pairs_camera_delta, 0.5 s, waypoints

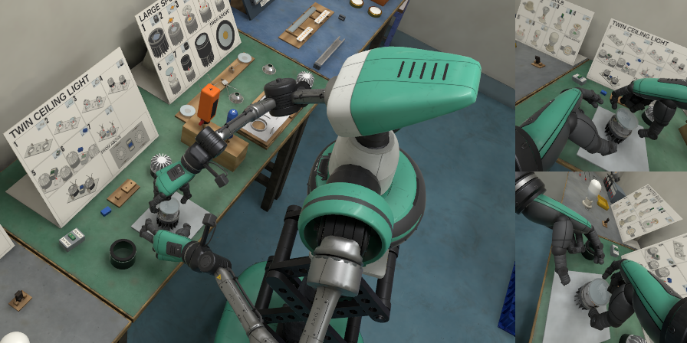R -231 91 1572, -18 63 76, -85 28 -44, 43, tips 15 7 118, 15 87 119, 7 43 74, -10 41 65, -22 39 60. L -231 139 1534, -17 -28 94, 98 6 19, 80, tips 15 1 124, 24 -94 126, 7 -94 125, -10 -40 66, -21 -39 59. Base. Camera 1384, 18 -62 -77

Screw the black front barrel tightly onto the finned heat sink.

R: position x=+10 y=-31 z=-38 grip=+1 thumb thumb_x=+0 thumb_y=+1 thumb_z=+0 index index_x=+0 index_y=+0 index_z=+0 middle middle_x=+0 middle_y=+0 middle_z=+0 ring ring_x=+0 ring_y=+0 ring_z=+0 little little_x=+0 little_y=+0 little_z=+0 | L: position x=+0 y=+0 z=+0 thumb thumb_x=+0 thumb_y=+0 thumb_z=+0 index index_x=+0 index_y=+0 index_z=+0 middle middle_x=+0 middle_y=+0 middle_z=+0 ring ring_x=+0 ring_y=+0 ring_z=-1 little little_x=+0 little_y=+0 little_z=+0 | base forward=+0 left=+0 turn_left=+0.0
